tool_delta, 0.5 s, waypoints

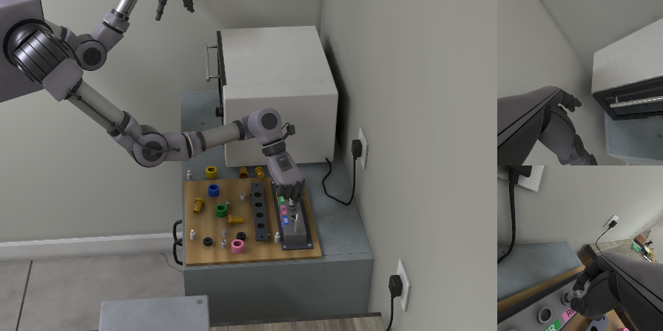R 109 1277 1578, 0 100 0, 57 0 -82, 2, tips 15 34 124, 21 57 125, 5 45 63, -12 43 56, -28 39 51. L -241 1026 2212, 0 100 0, -82 0 -57, 96, tips 15 12 123, 26 -105 124, 5 -106 125, -16 -106 122, -40 -102 103. Base. Camera 1354, 0 59 80, 100 0 0

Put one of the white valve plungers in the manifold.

R501501502500500500498t502508498i499492498m500500501r500499500l500500500 B500500500
